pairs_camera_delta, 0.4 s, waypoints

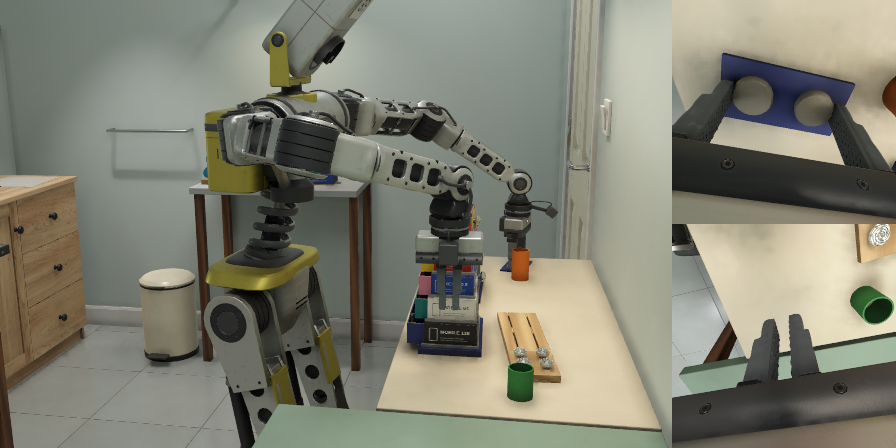R 194 134 1362, 2 97 23, 98 2 -19, 11. L 475 95 2083, 2 98 22, -42 20 -88, 90. Base. Camera 577, -2 -98 -22

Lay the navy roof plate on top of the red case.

R: rotation rx=+0.0 ry=+0.1 rz=-0.1 | L: position x=-2 y=-31 z=-9 grip=-6 | base forward=+0 left=+0 turn_left=+0.0
